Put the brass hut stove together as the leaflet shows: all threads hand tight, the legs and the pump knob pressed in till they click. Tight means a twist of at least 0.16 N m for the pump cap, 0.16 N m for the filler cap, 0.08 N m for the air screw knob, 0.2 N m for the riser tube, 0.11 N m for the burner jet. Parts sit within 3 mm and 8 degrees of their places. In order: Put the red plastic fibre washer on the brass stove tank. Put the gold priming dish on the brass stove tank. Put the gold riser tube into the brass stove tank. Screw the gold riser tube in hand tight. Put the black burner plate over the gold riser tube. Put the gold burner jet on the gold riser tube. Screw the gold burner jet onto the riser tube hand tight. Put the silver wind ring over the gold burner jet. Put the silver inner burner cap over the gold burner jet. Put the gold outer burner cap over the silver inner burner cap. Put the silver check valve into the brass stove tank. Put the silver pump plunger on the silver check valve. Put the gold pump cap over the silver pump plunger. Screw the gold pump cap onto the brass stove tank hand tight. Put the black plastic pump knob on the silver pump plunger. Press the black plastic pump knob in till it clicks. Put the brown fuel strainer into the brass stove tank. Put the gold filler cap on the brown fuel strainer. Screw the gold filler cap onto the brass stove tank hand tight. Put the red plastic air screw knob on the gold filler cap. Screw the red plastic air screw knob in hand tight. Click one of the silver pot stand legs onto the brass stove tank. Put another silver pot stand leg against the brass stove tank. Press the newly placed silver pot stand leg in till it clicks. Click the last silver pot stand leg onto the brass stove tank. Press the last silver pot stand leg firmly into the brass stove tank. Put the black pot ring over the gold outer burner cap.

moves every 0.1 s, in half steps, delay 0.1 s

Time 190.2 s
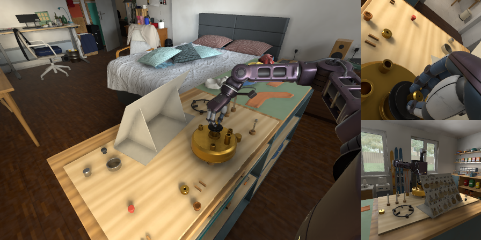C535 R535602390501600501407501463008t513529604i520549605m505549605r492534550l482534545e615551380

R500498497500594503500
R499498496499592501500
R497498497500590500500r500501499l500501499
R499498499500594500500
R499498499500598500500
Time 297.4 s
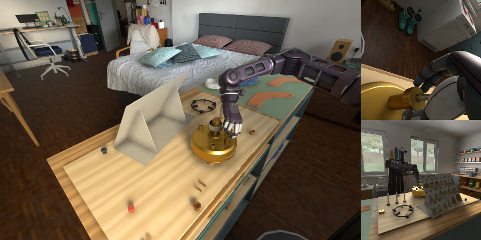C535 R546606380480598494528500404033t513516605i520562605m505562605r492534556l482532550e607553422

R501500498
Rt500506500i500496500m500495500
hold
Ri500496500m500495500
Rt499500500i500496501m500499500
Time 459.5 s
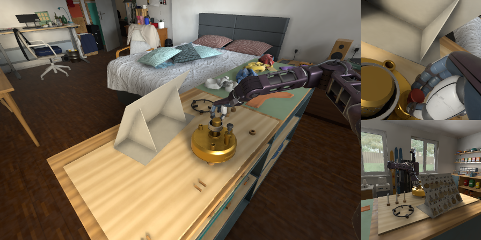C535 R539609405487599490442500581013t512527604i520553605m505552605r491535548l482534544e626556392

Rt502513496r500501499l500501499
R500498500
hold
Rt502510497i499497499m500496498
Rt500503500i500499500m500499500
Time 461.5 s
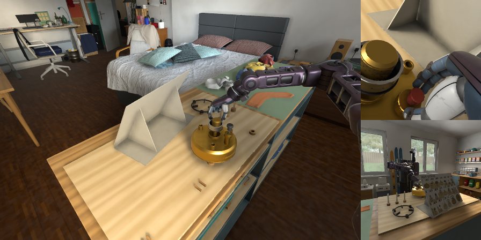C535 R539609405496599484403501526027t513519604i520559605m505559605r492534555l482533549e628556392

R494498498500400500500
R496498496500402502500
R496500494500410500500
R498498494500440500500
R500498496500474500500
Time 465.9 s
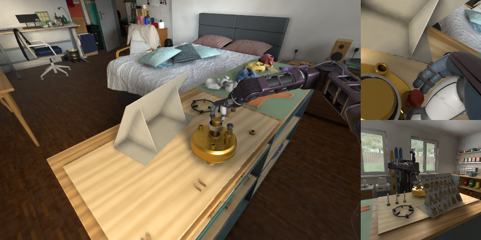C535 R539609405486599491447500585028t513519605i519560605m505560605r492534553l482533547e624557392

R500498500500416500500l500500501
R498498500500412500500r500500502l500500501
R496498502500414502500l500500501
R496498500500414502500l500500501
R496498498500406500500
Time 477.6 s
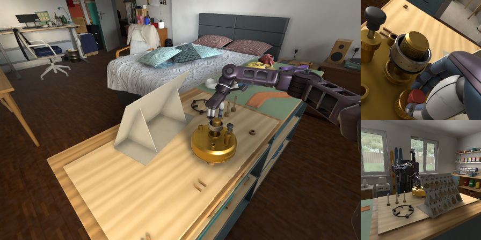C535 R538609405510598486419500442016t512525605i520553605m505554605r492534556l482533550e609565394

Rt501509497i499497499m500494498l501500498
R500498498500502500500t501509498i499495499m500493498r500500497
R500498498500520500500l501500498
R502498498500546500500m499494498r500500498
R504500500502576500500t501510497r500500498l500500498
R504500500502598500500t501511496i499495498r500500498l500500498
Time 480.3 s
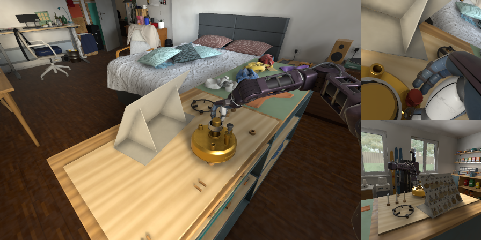C535 R539609405484598493460500591027t512519604i520559605m506558605r492534551l482534546e623558393

R498500498500456498500r500500502l500500501
R500498500500434500500l500500502
R500498500500420500500
R498498500500414500500r500500501l500499502
R496498500500416502500
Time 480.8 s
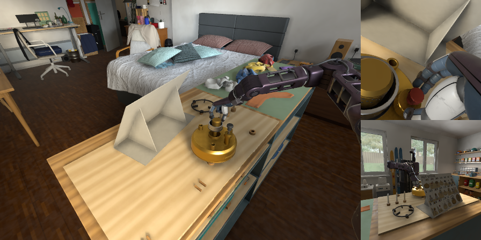C535 R539609405490599487423501564027t513519604i520559605m506559605r492534555l482533548e628554391

R496498500500416502500
R496500500500412500500
R496500498500402500500
R496498496500400500500
R496498494500408500500
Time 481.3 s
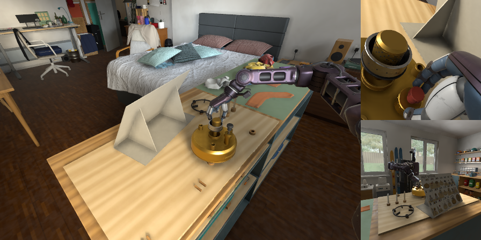C535 R539609406503599483401501490027t513519604i520559605m506559605r492533555l482532550e621559393

R498498494500426500500e430528505
R500500494500460500500
R500498496
hold
hold
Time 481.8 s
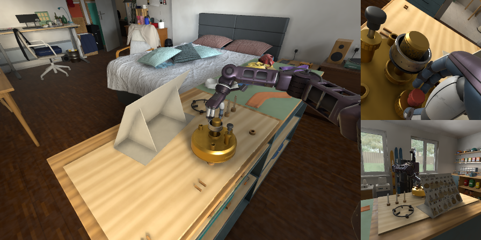C535 R538609405510598486419500441027t513519604i520559605m506559605r492533555l482532550e608565394

Rt500505500i500492500m500495500
hold
Ri500496500m500495500
Rt500504500i500501500m500495500
hold
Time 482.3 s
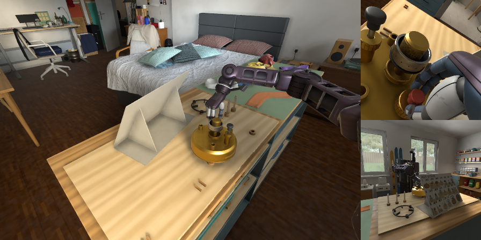C535 R538609405510598486419500441018t513524604i520553605m506554605r492533555l482532550e608565394

Rt500504500m499500500
Rt500504499i499497500m500497499
Rt501509497i499494499m500494497r500500498l501501498
Rm500493497
Rt501509497i499494498m499492497r500500497
R502500498500508500500i499495499m499493498l500500498
R502500498500530500500t500509498r500500498
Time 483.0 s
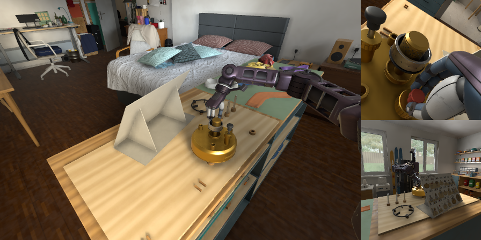C535 R538609405510598486419500441014t513526604i520553605m505553605r492534553l482533548e608565394

R502500500500558500500r500500498l500500498
R504500500502588500500t500511497i499495498r500500498l500500498
R504500500500602500500t501513496i499494498m500493497r500500498
R504500500500598502500t501514496i499493498m500492497r499500498l500501498
R502500500500588502500t501513496r499501498
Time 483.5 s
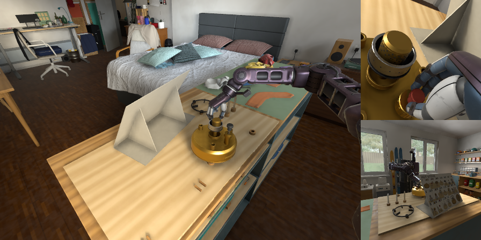C535 R539609405502599483400501496013t513527604i520553605m505552606r492533550l482533545e623558393

R502500498500584500500e524488494
R502500498500584500500r500501499l500501499
R502500498500586502500
R502500498500586502500
R500498498502580500500
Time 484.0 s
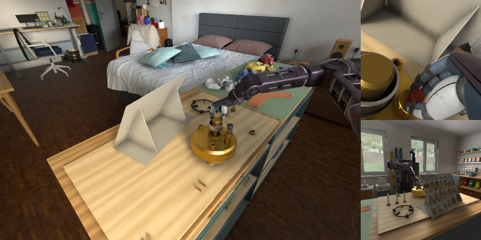C535 R539609405489599487427501569013t513527604i520553605m505552606r492534548l482535543e628555392

R500498500502554500500t500513495m500492496r500501499
R500498500500524502500
hold
R500498500500500500500
Rt500512496i499495498m500495497r500501500
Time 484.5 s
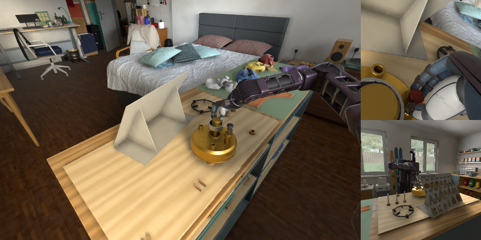C535 R539609405484598493460500592013t513526604i520552605m506551605r492535547l482535543e623558393

Rt500505499i499498499m500498499
R502500498t500499500i500501500m500501500r500499500
Rt500497500i500503500m500503500r500499500
Rt500496500i500505500m500505500
Rt500494500i500506500m500507500r500500502l500499502
R498498498t500497500m500505500r500499503l501498503
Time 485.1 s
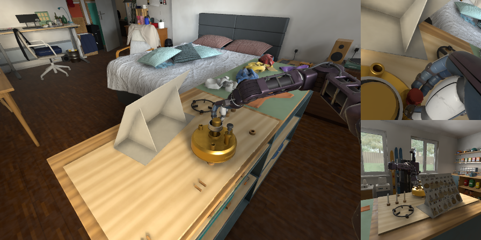C535 R539609405484598493460500592021t513522604i520556605m506555605r492535547l482535543e623558393

Ri500502500l500498504
R498498498500498500500r500499505
R500500498500480500500
R500500498500458500500l501500501
R500500498500436498500r500500502l501500501
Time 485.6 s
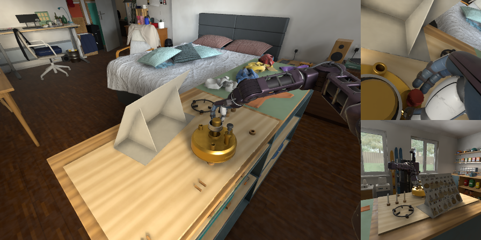C535 R539609405485599492451500587027t513520604i520559605m506559605r492534553l482533547e624557393

R500500500500420498500l500500501
R498498500500414500500l500500502
R496496502500414502500
R496498500498418502500
R496498500500414500500
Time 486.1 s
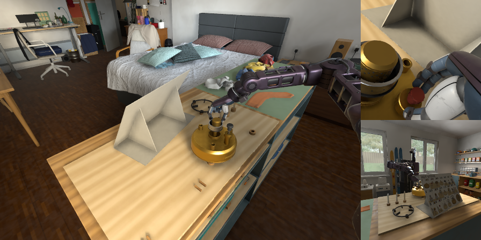C535 R539609405495599484406501533027t513520604i520559605m506559605r492533555l482533549e628554391

R496500498500404500500
R494498496500398502500
R496498494500406502500
R498498494500422500500
R498500496500456498500
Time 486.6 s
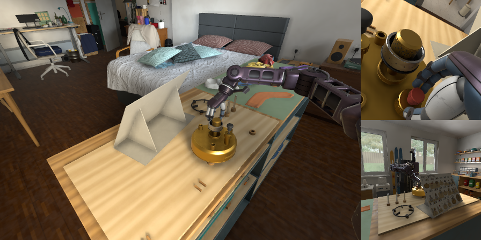C535 R538609405508599485412500452027t513520604i520559605m506559605r492534555l482533550e614563394

R500500496
hold
hold
Rt499504500i500495500m500495500
hold
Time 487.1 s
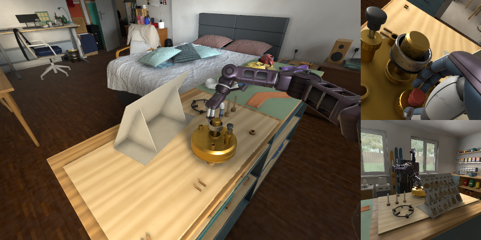C535 R538609405511598486419500442027t513520604i520559605m506559605r492534555l482533550e608565394

Rt500504500i500495500m500495500
Rt500504500i500495500m500495500
hold
Rt500503500i499499500m499500500
Rt500503499i499498499m499498499
Rt501509497i499495498m499495497r500501498l500500499
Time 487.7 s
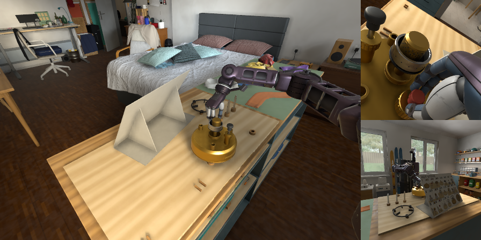C535 R538609405511598486419500442016t513525605i520553606m505554606r492534555l482533550e608565394

Rt501514496i499492498m500492497r500500497l501500498
Rt501513496
R500498498500506500500r500500498l501500498
R502498498500528500500i498492497m500493497r500500498l500500498
R502498498500554500500r500500498l500500498
R504500500502584500500r500500498l500500498
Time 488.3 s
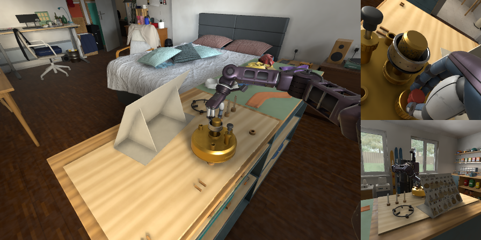C535 R538609405510598485414501449013t512527604i520552605m505552605r492534552l483533547e611564394

R504500500502602500500
R504498500500600502500r500500498l500501498
R504498498500590504500e547472489
R504500498500584502500
R502500498500584500500r499501499l500501499
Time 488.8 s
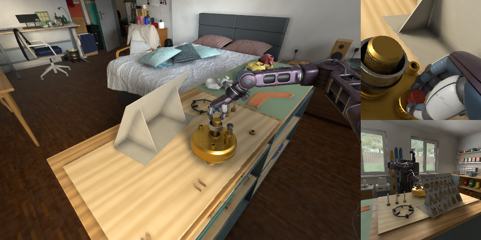C535 R539609405496599483404501527013t512527604i520552605m506553605r492534549l482534544e627555392

R502500498500586500500
R502498498502586502500
R502498498502582502500
R502498498500558502500r500501499
R502498500500526500500
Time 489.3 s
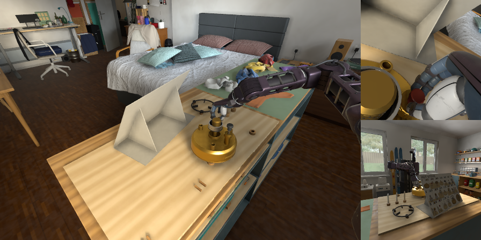C535 R539609405486599490443500582013t513527604i520552605m506552605r491534548l482535543e625556392

hold
hold
R500498500500500500500t500509498i499495499m500496499r500501500
Rt500502500i500499500m500499500r500501500
Rt500499500i500502500m500502500r500499500
R502500498t500497500i500504500m500504500r500499500
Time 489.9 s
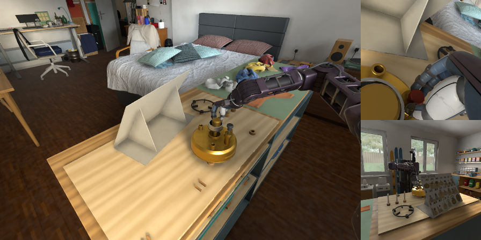C535 R539609405484598493460500592015t513525605i520552605m506552605r492536547l482535543e623558393

Rt500496500i500506500m500506500r500499501l500500501
Rt500495500i500505500r500499503l500500502
Rt500497500l500499502
Rr500499505l501498505
R498498498500492500500r500500504
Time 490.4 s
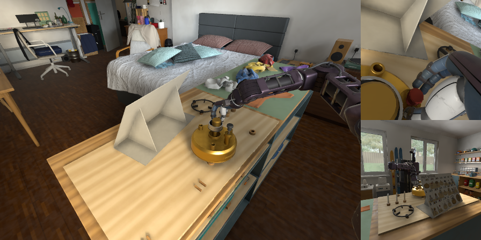C535 R539609405484599493460500592026t513520605i520559605m506558605r492534550l482534545e623558393

R498498498500472500500
R500500498500450500500r500500502
R500500500500428500500r500500502l500500501
R500500500500416498500
R498498500500414500500
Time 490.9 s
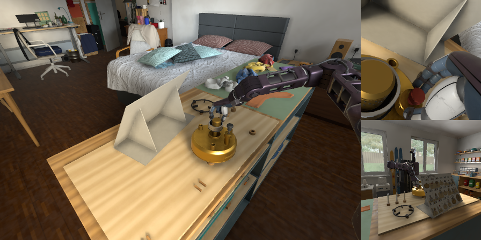C535 R539609405489599487425501567027t513520605i520559605m506559605r492534555l482532549e627554392

R496496500500418502500
R496498500500418502500
R496500500500410500500
R494500498500402500500
R494498496498400502500
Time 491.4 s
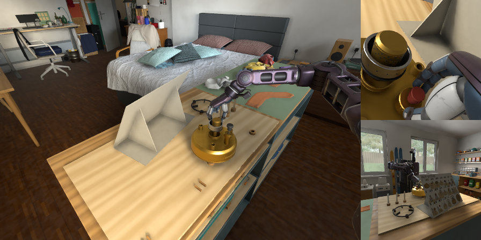C535 R539609406502599483400501494027t513520605i520559605m506559605r492534555l482532550e624557393

R496498494500410500500
R498498494500436500500
hold
hold
hold
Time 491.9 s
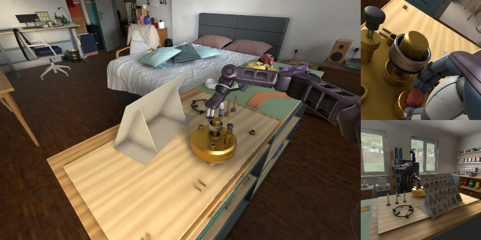C535 R538609405510598485419499442027t513520605i520559605m506559605r492534555l482532550e608566394

Rt500501500i500499500m500499500
Rt500505500i500495500m500495500
hold
Rt500505500i500495500m500495500
R500500498500498500500t500504500i500495500m500496500
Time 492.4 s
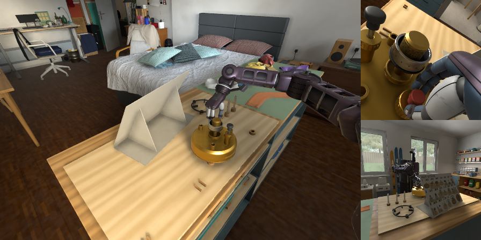C535 R538609405510598486419500442018t513524605i520555605m506554605r492534555l482532550e608566394

Rt500501500i500499500m500499500
Rt500506498i499497499m499497498r500500499
R502498498t501512496i499495498m499495497r500500497l500500498
Rt501514495i499494498m499493497l501500498
R500498498502516500500t501514496i499493498
R502498498502538500500m500493498r500500498l501501498
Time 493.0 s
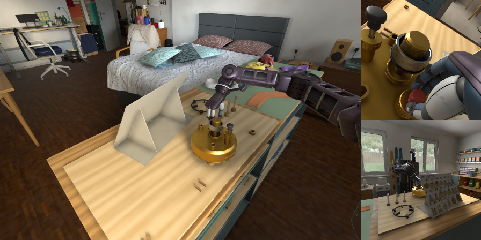C535 R538609405510598485419500441013t513527604i520553605m505553605r492534553l482532548e608566394

R502498500500568500500r500500498
R504500502500596500500m500493497r500500498l500500498
R504498500500602500500
R504498498500592502500t500512496i499492497r500500498l500500498e549468491
R502498498500586502500
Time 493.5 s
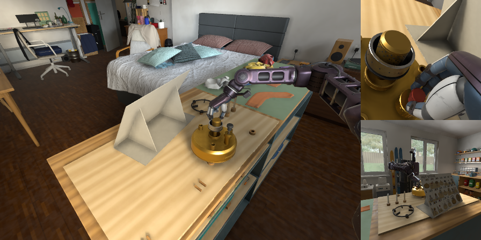C535 R539609405501599483400501502012t513528604i520553605m505553605r492534550l483533546e623557393

R502498498500582502500
R502500498500582500500r500501498l500501499
R502498498500582500500
R502498498502582502500
R502498500502578502500
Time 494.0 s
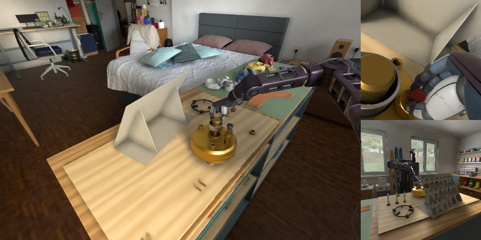C535 R539609405489599487429501570012t513527604i521552605m505552605r492534548l482534544e627554392

R502498500500550502500
Rt500513496r499501499l500501499
hold
hold
Rt500507498i499497499m500497499
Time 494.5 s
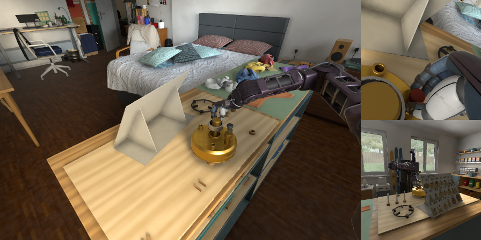C535 R539609405484598493460500591013t513526604i521552605m505552605r491535547l482535543e623558393

Rt500501500i500499500m500499500r501499500l500499501
Rt500498500i500502500m500502500
Rt500496500i500504500m500504500
Rt499495500i500506500m500507500r500500501l500500501
R498498498500500500500t499495500i500505500m500505500r499501504l500500503
Rt499497500i499503500m500503500r500499504l500499502
R498500496r500499503l501498503
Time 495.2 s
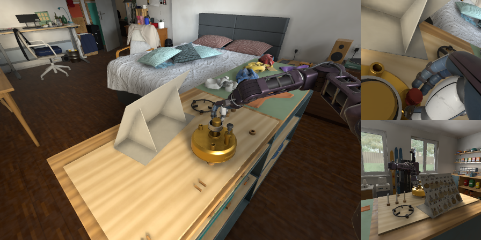C535 R539609405484598493460500592025t513521605i521558605m505558605r492535548l481534544e623557393

R500500496500486500500r500499505l501499503
R500500498500464500500
R500498500500444498500
R500500500500428498500l500500501
R498500500500418500500l500500501
